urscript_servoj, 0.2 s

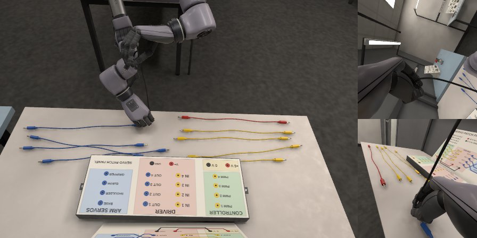R joints 45 -18 65 18 -82 -18, 654 3 42, -16 27 -95, 81 58 3, 7, tips 15 34 124, 21 58 125, 5 54 125, -11 51 121, -29 52 110. L joints 72 -9 67 59 -85 -69, 711 -25 388, 51 -53 -68, 16 84 -52, 5, tips 15 -35 124, 21 -55 125, 5 -55 125, -11 -49 122, -29 -51 110. Torso joints 354. Base. Camera 1261 97 839, -61 3 -79, -1 100 4
servoj([0.7880, -0.3078, 1.1339, 0.3147, -1.4257, -0.3201]) # right
rq_move(237) # right
set_thumb([0.015, 0.034, 0.124]) # right
set_index([0.021, 0.058, 0.125]) # right
set_middle([0.005, 0.054, 0.125]) # right
set_ring([-0.011, 0.051, 0.121]) # right
set_little([-0.029, 0.052, 0.110]) # right
servoj([1.2487, -0.1636, 1.1716, 1.0243, -1.4789, -1.2028]) # left
rq_move(242) # left
set_thumb([0.015, -0.035, 0.124]) # left
set_index([0.021, -0.055, 0.125]) # left
set_middle([0.005, -0.055, 0.125]) # left
set_ring([-0.011, -0.049, 0.122]) # left
set_little([-0.029, -0.051, 0.110]) # left
set_torso([0.354])
set_base([0.000, 0.000, 0.0000])

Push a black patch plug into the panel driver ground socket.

servoj([0.7886, -0.3081, 1.1358, 0.3146, -1.4281, -0.3190]) # right
rq_move(255) # right
set_thumb([0.017, 0.051, 0.118]) # right
set_index([0.020, 0.049, 0.122]) # right
set_middle([0.005, 0.050, 0.123]) # right
rq_move(255) # left
set_thumb([0.018, -0.053, 0.118]) # left
set_index([0.020, -0.044, 0.121]) # left
set_middle([0.005, -0.048, 0.122]) # left
set_little([-0.029, -0.052, 0.110]) # left
